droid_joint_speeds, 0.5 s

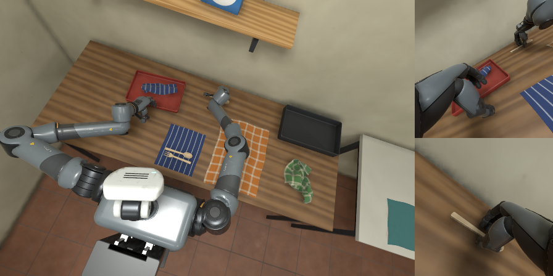R joints 78 22 -105 47 66 -35 67, 778 -94 16, 0 1 -100, 100 -3 0, 24, tips 17 26 124, 25 67 125, 6 67 125, -13 40 66. L joints 14 92 -38 140 31 -46 81, 489 222 146, 9 -18 -98, -100 1 -9, 55, tips 17 -11 124, 27 -83 125, 6 -83 125, -13 -41 67. Torso joints 704. Base. Camera 75 -104 1146, 35 0 -94, 30 -95 11

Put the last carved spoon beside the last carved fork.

[0.00, -0.01, 0.00, -0.02, 0.01, 0.00, -0.02, 0.88, 0.000, 0.013, 0.000, -0.002, -0.016, 0.000, 0.000, -0.017, 0.000, 0.000, 0.000, 0.000, 0.00, 0.00, 0.00, 0.00, 0.00, 0.00, 0.00, 0.42, 0.000, 0.000, 0.000, 0.000, 0.000, 0.000, 0.000, 0.000, 0.000, 0.000, 0.000, 0.000, 0.000, 0.000, 0.000, 0.000]
